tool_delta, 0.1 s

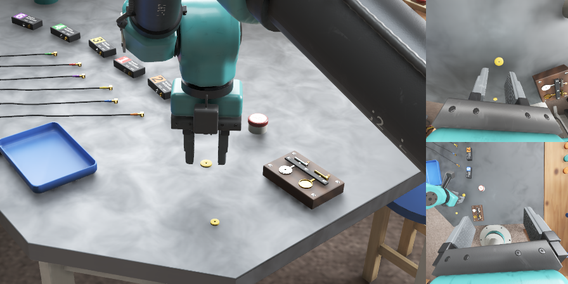R 257 301 928, -35 88 31, 73 6 68, 94. L 3 575 830, 0 100 -1, 100 0 -2, 34. Camera 614, 1 56 83, 100 -2 0

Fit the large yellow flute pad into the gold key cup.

R500500500 L506500516500500500500
